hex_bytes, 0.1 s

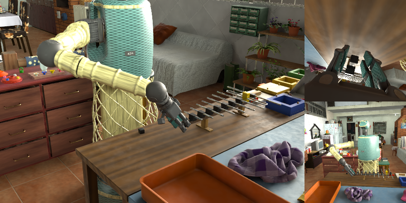R 127 638 1337, 49 79 37, -61 1 79, 44. Base. Camera 706, 0 37 93, 100 0 0

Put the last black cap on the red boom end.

7ED8167AF80382C7C89C4800800800
